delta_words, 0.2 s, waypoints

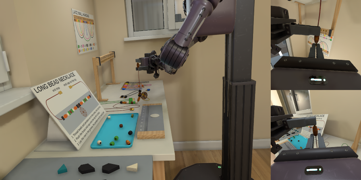R 5 194 1322, -77 -1 -64, -64 1 77, 13. L 6 141 1315, -64 0 77, -77 -1 -64, 3. Base. Camera 417, -2 24 97, 100 8 0

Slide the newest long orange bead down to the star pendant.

R down 10 tipaway 1 tipright 1 close 1 L right 0 tipaway 0 close 3 B500500500
